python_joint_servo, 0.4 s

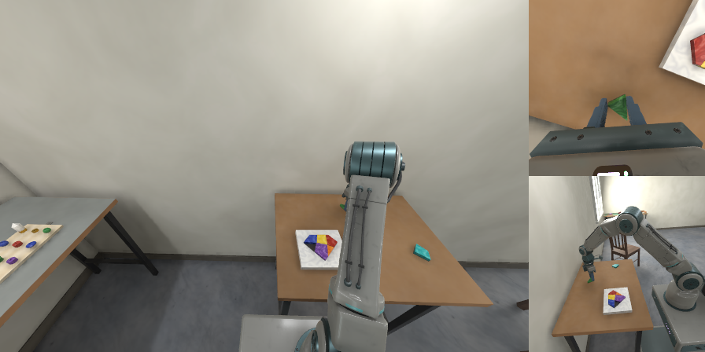R joints 12 41 -18 89 15 52 -61, 580 -239 897, 1 -1 -100, -44 90 -1, 34. Torso joints 493. Base. Camera 10 152 1518, 79 2 -61, 2 -100 0
arm.servo_j([0.212, 0.722, -0.320, 1.548, 0.260, 0.903, -1.072])
arm.gripper.move(0.034)
torso.move(0.493)
base.move(0.000, 0.000, 0.000)

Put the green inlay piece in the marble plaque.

arm.servo_j([0.092, 0.491, -0.286, 1.971, 0.202, 0.705, -1.102])
arm.gripper.move(0.029)
